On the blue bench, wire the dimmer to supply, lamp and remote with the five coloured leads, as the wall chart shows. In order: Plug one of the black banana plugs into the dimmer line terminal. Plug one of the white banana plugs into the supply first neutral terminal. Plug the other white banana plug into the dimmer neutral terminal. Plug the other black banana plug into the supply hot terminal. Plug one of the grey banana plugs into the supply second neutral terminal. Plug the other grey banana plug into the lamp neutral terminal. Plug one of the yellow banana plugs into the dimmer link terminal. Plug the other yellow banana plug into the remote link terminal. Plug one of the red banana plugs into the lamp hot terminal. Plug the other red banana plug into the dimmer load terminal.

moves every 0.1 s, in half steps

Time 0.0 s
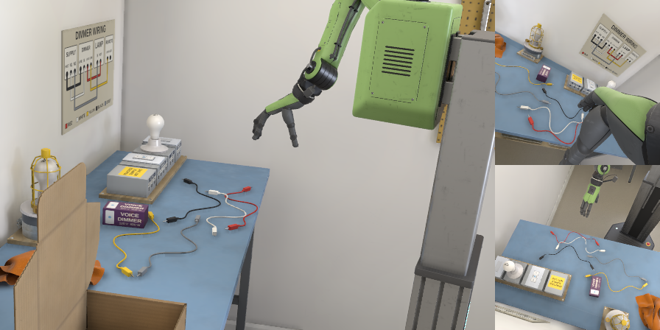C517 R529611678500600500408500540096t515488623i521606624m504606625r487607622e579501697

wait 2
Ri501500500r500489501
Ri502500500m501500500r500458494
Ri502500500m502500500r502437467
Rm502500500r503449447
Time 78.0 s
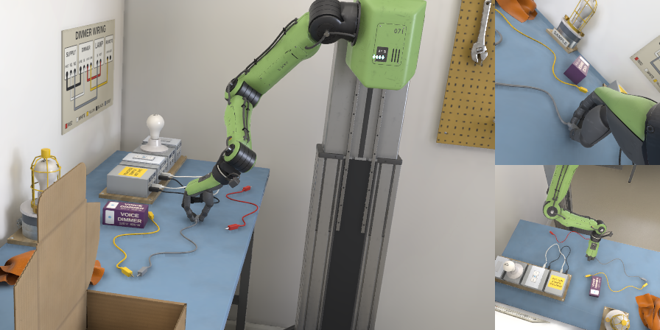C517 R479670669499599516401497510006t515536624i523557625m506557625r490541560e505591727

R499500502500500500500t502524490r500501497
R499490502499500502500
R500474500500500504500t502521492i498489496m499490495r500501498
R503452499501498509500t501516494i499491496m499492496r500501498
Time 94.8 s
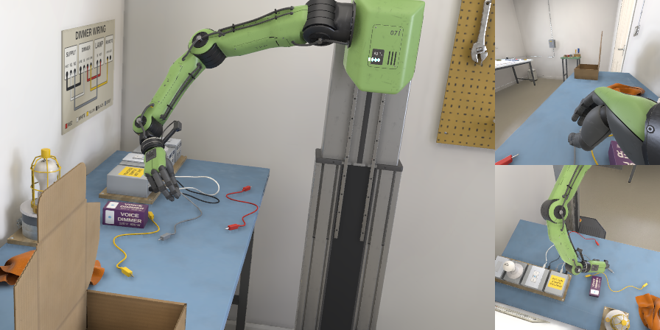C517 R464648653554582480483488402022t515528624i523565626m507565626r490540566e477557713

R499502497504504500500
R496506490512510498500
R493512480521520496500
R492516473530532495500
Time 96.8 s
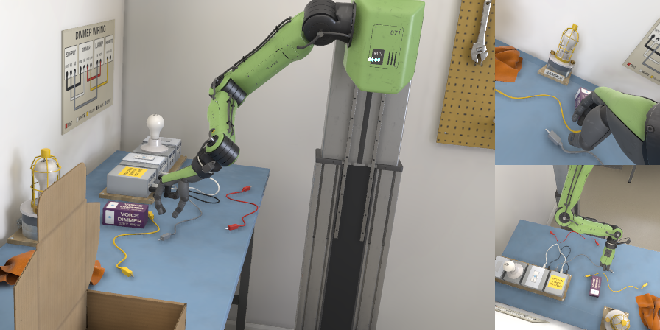C517 R462657642486599492407490536022t515528624i523565626m507565626r490540566e495589707

R512514497503534497500
R508506497501520498500
R504502500
R501500503500502500500
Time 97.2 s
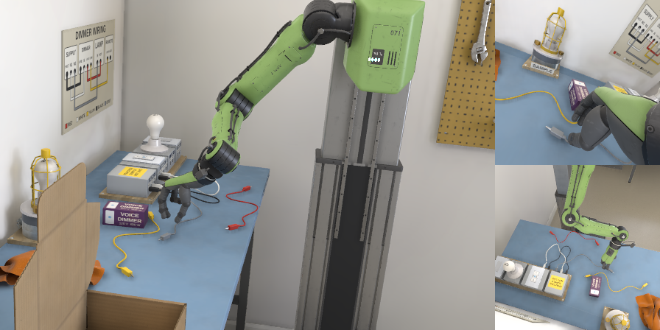C517 R464659641487599495415491551022t515528624i523565626m507565626r490540566e499594702

R499500502
hold
hold
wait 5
R498506495
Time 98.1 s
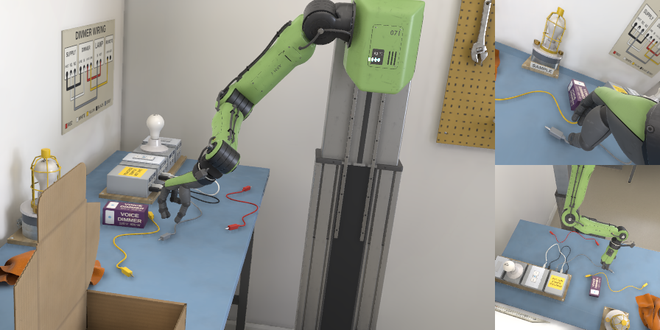C517 R464659642487599495415491551022t515528624i523565626m507565626r490540566e499594702

R492514488499502497500
R490528478500502496500
R487538473499502493500
R489536480498500495500
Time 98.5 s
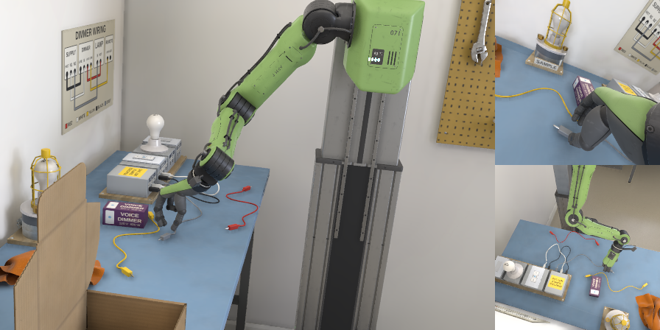C517 R462665638490599495415494553022t515528624i523565626m507565626r490540566e501597697

R495530491498500495500
R498520499
R498510499
R500504500
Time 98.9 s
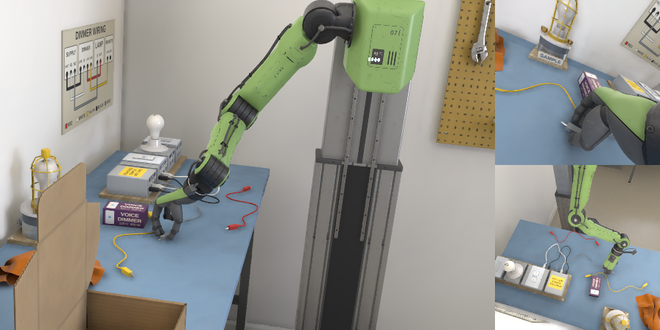C517 R461670636493600494415497553022t515528624i523565626m507565625r490540566e503598694

hold
Rt500503500i500495500m499495500
Rt500504500i500494500
Rt500504500i500494500m500494500
Rt500504500i500494500m500495500
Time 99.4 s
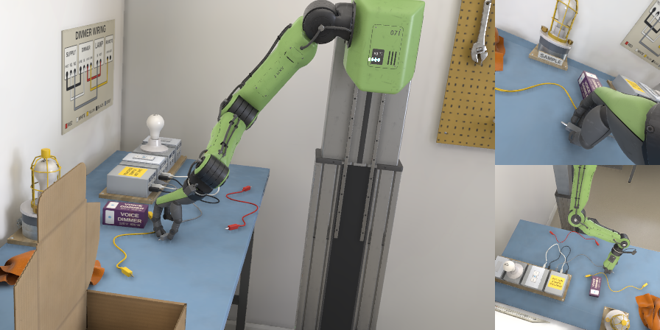C517 R461670636493600494415497553014t515532624i523560626m506561625r490540566e503598695

Rt500503500i500494500m500495500
Rt500504500i500494500m500495500
Rt500504499i500497499m500498499
Rt501514495i499493497m500494497r500500498
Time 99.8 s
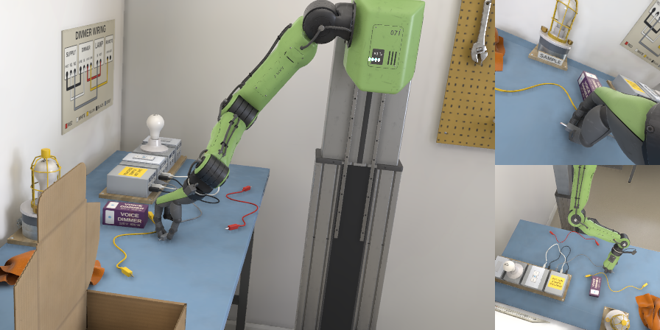C517 R461670637493600494415497553009t515533625i524556626m506557626r490540566e503598695

Rt502524490i497489494m499490494r500500497
Rt503526489i497487494m499488494
Rt503526489i497486494m499488494r500500497
Rr500500497
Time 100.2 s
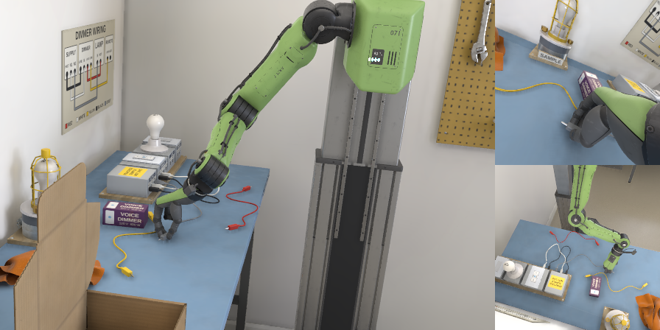C517 R461670636493600494415497553006t515535624i524556625m507557625r490540563e503598695

hold
Rr500500497
hold
R501498498
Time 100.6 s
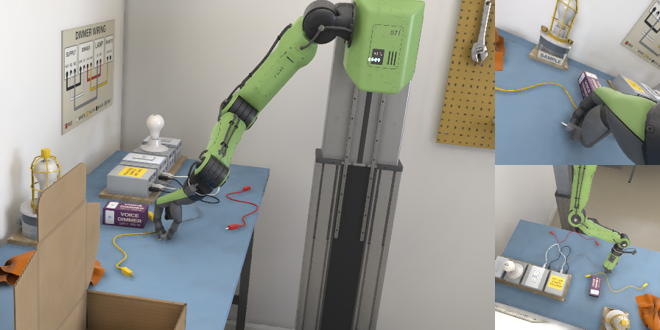C517 R461670636493600494415497553006t515535624i524556625m507557625r490541559e503598695

R500490500r500501498
R500476500501500503500
R500454504503502508500
R502436512504504510500r500501498
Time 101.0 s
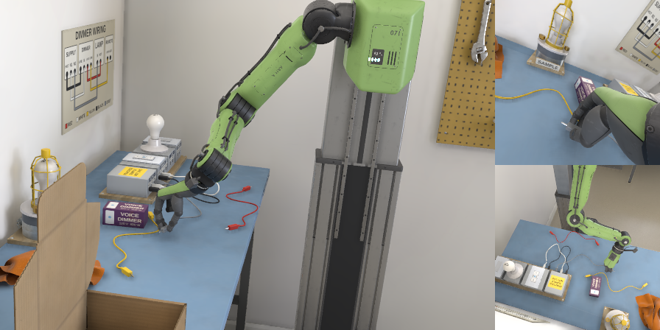C517 R461662637489599495416493553006t515535624i524556625m507557625r490542557e501597696

R506428537504514517500
R511430561507522520500
R512446570505526519500
R509468567504524517500
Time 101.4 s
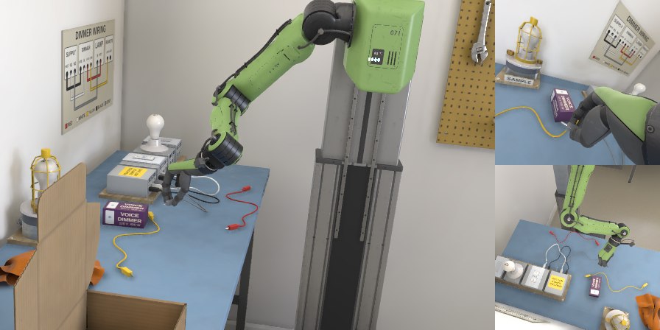C517 R463650648476597501425481564006t515535624i524556625m507557625r490542556e496591703

R505484550503518512500
R503492529501512507500
R501496513t504525489r500501500
R500498504502502501500
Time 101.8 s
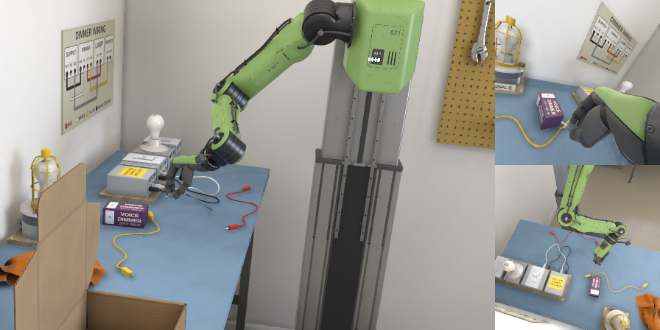C517 R464648656470595505433476570006t515535624i524556625m507557625r490543556e496590707

hold
hold
hold
B500500494
B500500485
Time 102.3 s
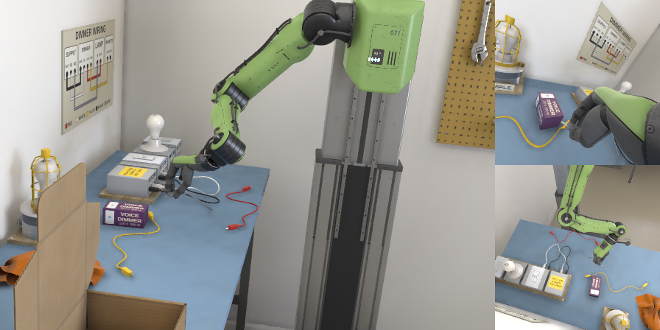C517 R463648656470595505433475570006t516535624i524556625m507557625r490543556e496590707

B500500473
R501502503 B500500463
B500500453
B500500445
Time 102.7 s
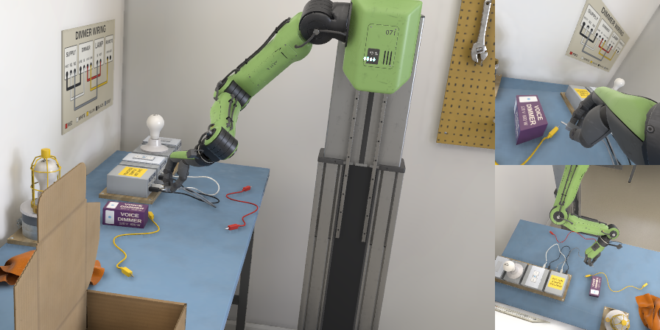C517 R460648671471595508441475577006t516535624i524556625m507557625r490543556e497590717

B500500438
B500500431
B500500426
R499500502 B500500424
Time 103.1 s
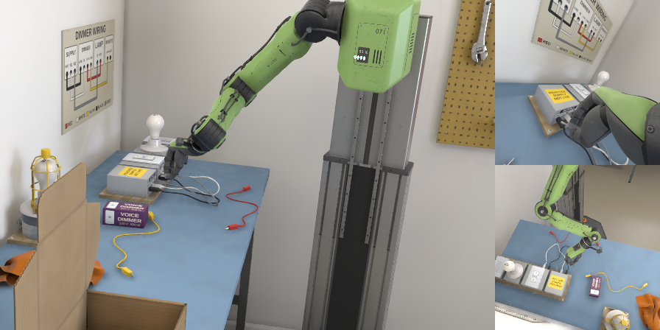C517 R457648699473595514458475587006t516535624i524556625m507557625r490543556e503590737

B500500422
B500500421
R502498501 B500500422
B500500425
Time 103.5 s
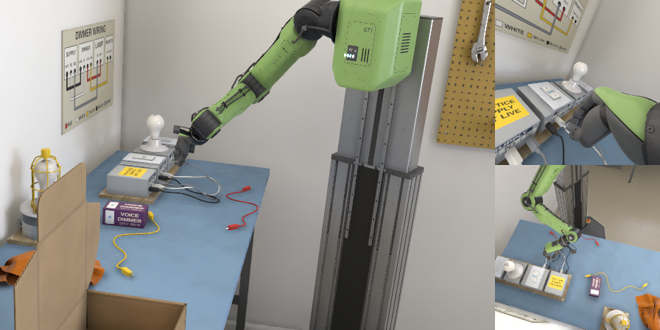C517 R461648732478595520480475595006t516535624i524556625m507557625r490543556e515590758

B500500430
B500500435
B500500442
B500500451
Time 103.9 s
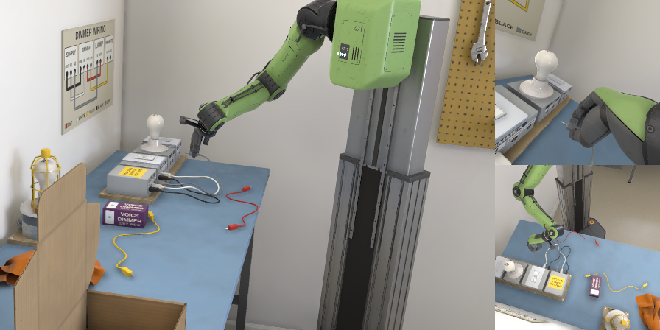C517 R470648759482595524499475597006t516535624i524556625m507557625r490543556e528590773

R499498497 B500500460
B500500469
B500500480
B500500491
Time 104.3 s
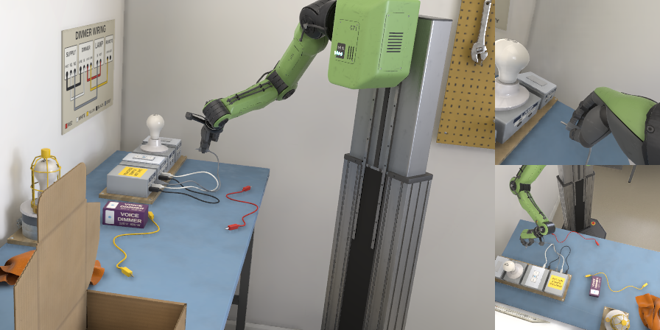C517 R477648770484595526509475597006t516535624i524556625m507557625r490543556e536590779

R499500497
hold
hold
hold
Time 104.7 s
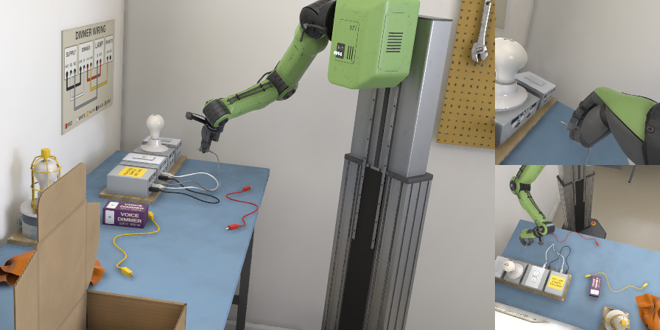C517 R477648770485595526509476597006t516535624i524556625m507557625r490543556e536590779

R500502500t505525490i496485494
R498514495497504497500
R494526489497508492500
R492530488496510490500
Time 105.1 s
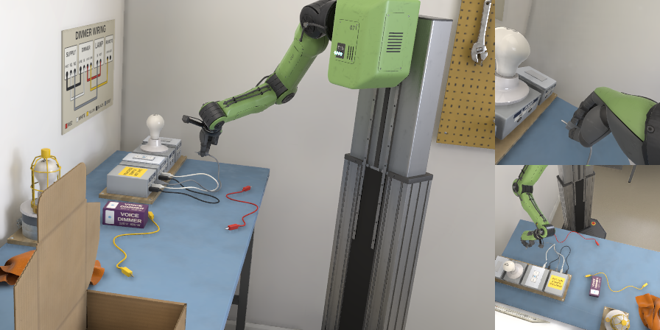C517 R476651769488596525511477597006t517535624i523557626m507556625r490543556e535592776

R492528488498508490500
R497516492498504495500t502525490i498483493
R499506497
R500500500500500500500
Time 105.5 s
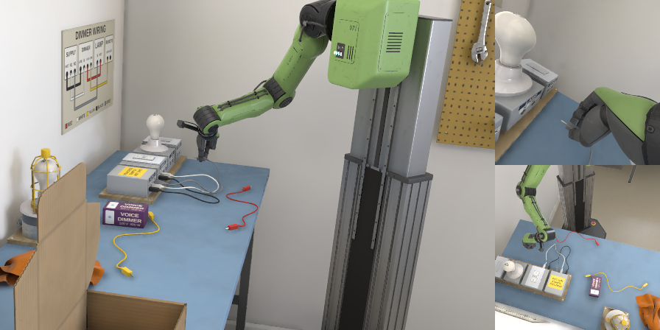C517 R475655768493597523514478597006t517535624i524556626m507556625r490543556e534595772

hold
hold
hold
hold
Rt501525489i497485493m499490495
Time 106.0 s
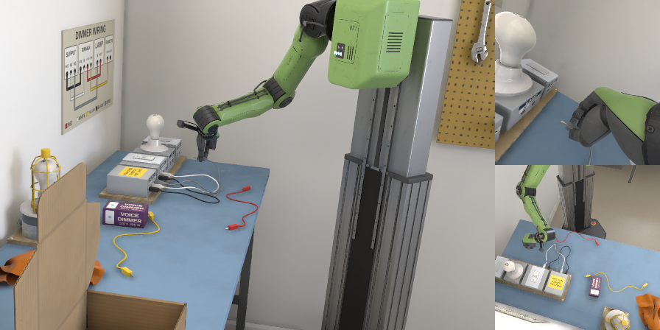C517 R475655768493597523514478597006t517535624i524556626m507556625r490543556e534595772

hold
hold
hold
hold
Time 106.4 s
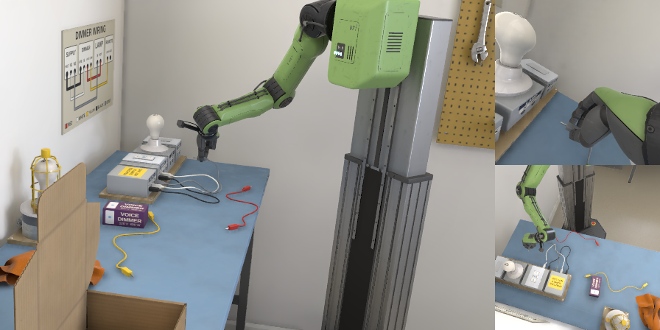C517 R475655768493597523514478597006t515534624i525555625m507556625r490543556e534595772

R493500501
R481502503501500498500
R463506506500500496500
R449512507498500495500
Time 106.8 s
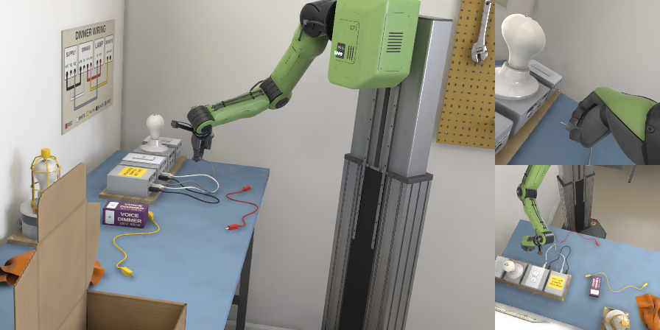C517 R470656769496597523514478597006t515534624i525555625m507556625r490543556e531596770

R445522507495500496500
R449530507492500499500
R463526506t504526489i496487495
R474518504496500500500
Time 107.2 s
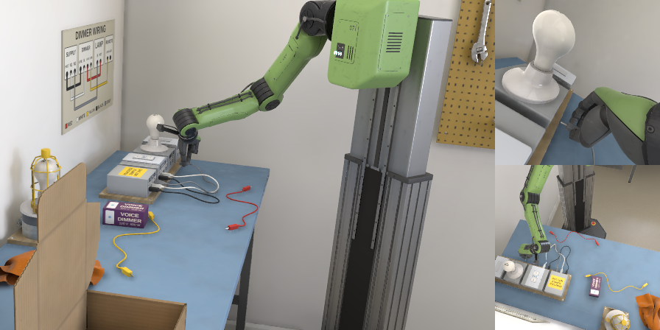C517 R460662770497598518514482597006t516535624i525555625m507556625r490543556e524597764

R480510502497500501500
R481504503497498501500
R482500501
R484498502499500502500
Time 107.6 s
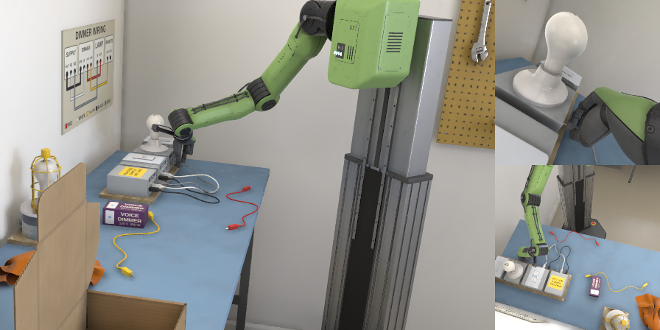C517 R456663771497599517513484598006t516535624i525556626m507556625r490543556e521596762

R488498502
R489498500499500502500
hold
hold
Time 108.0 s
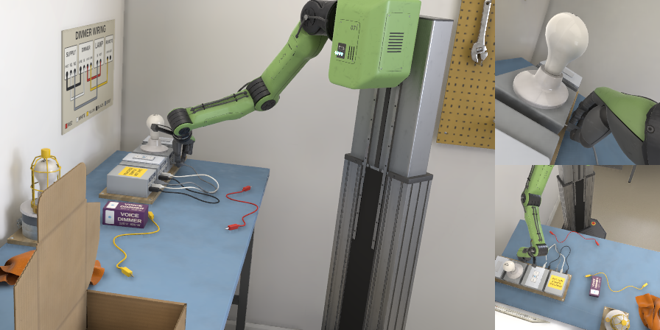C517 R456663771497599516514484598006t514535624i524555626m507557625r490543556e520596761

R498498499
R507498499
R514498497502500501500t505526489i496486493
R519500497
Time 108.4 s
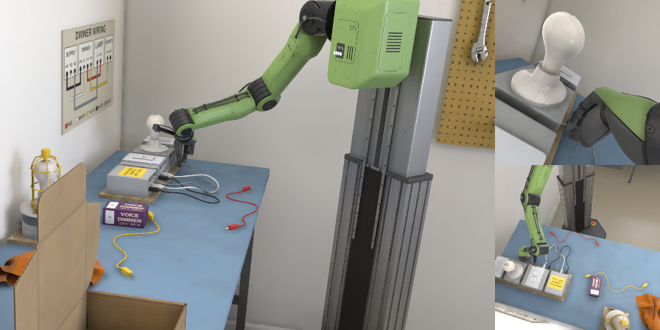C517 R457662770496598517514483598006t516535624i524556625m507557625r490543556e522596762

R513500499
hold
hold
R500500500
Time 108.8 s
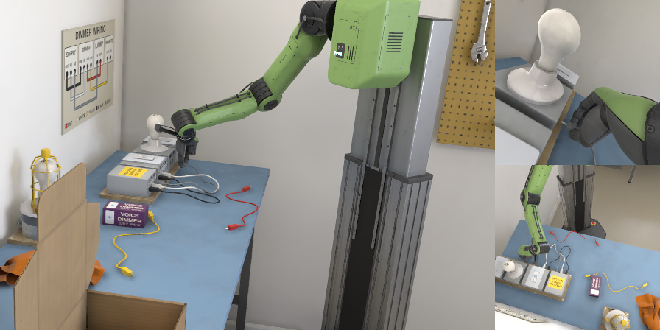C517 R459663770496598517514483598006t516535624i523556625m507556625r490543556e523597763

hold
hold
hold
R498500499
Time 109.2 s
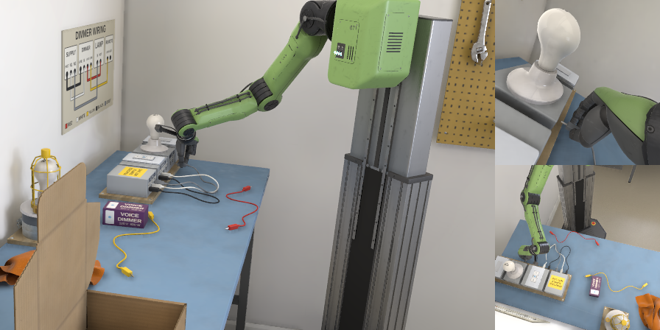C517 R459662770496598517514483598006t516535624i523556625m507556625r490543556e523597763

R496500500499498502500
R491498501498496504500
R488498502498496506500
R487498501498498506500
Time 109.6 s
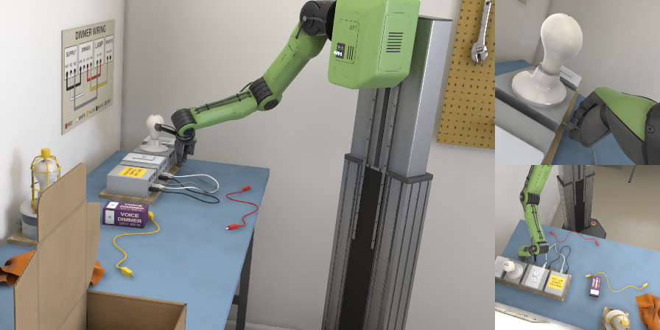C517 R457662771493598516512485598006t516535624i523556625m507556625r490543556e523596763

R487500501
R488500502
R493498501
R496498500
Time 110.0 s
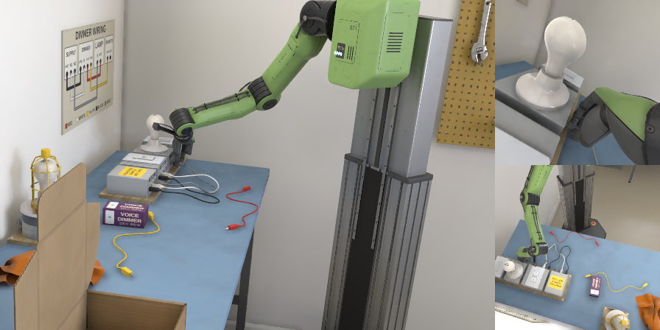C517 R455662771492598516512485598006t516535624i523556625m507556625r490543556e522596763

hold
hold
R496500500
R494500500
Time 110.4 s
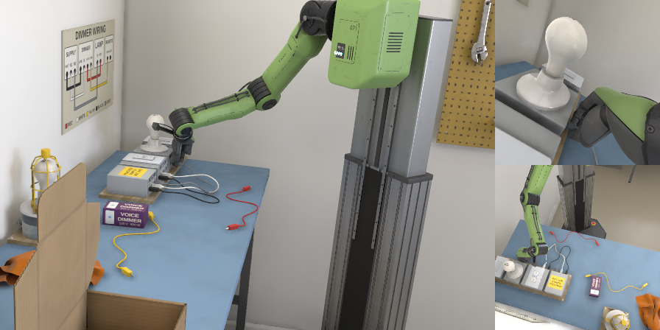C517 R454662771492598516512485598006t516535624i523556625m507556625r490543556e521596763

R489498500
R487498499499500502500
R486500498
R481500499497500501500
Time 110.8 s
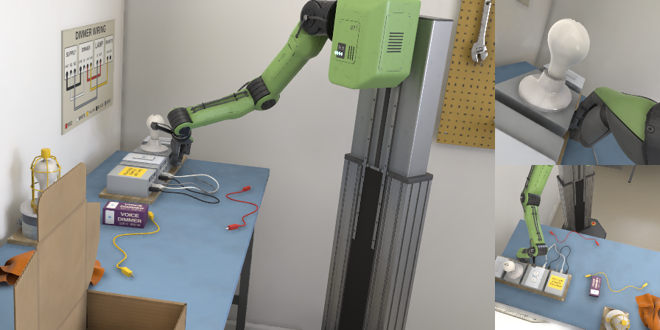C517 R453662771492599515513486598006t515535624i523556625m507556625r490543556e520596762

R479498498
R481498499
R481500499
R481500499
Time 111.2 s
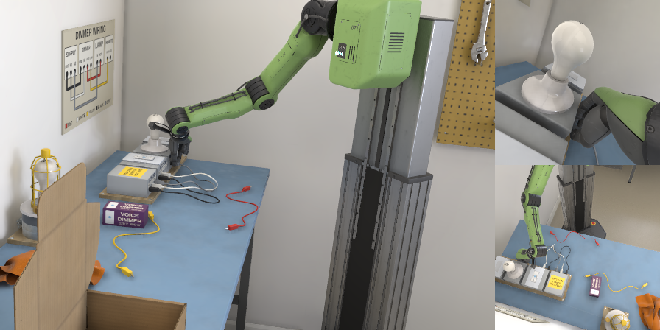C517 R452662771493599515513486598006t514535624i523556625m507556625r490543556e519596760

R481498499i498486495m499489495
hold
Rt504525490m499488494
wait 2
R488498497
R495498496
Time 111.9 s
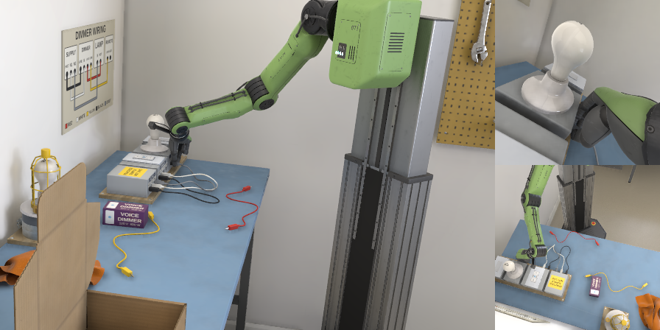C517 R452662771493599515513486598006t513535624i524556626m508556625r490543556e519596761

R499498497
R503498497500498500500
R503498497500498500500
R502498496
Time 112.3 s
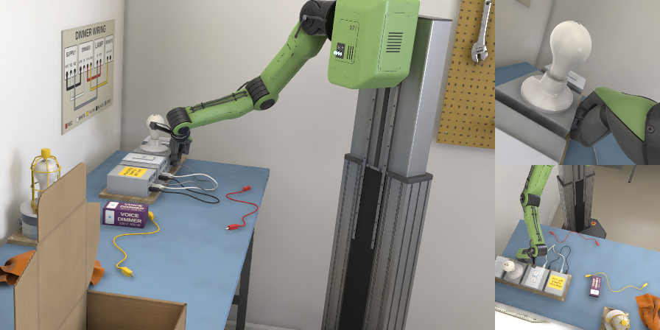C517 R452662771492599515513486598006t515535624i524556626m508557625r490543556e520596762

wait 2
R502498496t501513496i498492497m498494497
Rt500501500i499500500m500499500
R503496497t500499500i500502500m500501500
Rt500498500i500503500m501503500
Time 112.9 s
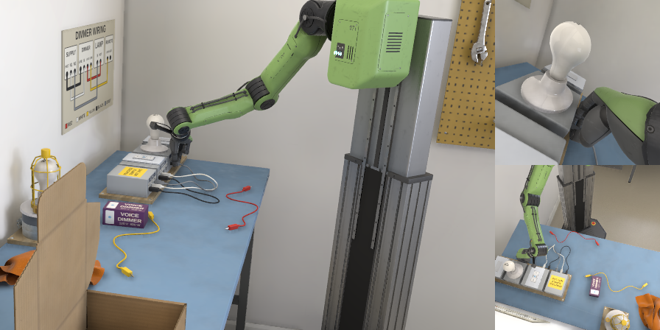C517 R453662771492599515512486598009t515534624i524558626m508558626r490543556e520596762

R503496499500500500500t500497499i500503499m500503499
R503494499t500497500m500503500
R504488500503500499500t500499500i500504500m500503500r500499502
R511480500504500500500t500497500i500505500m499505500r500499505
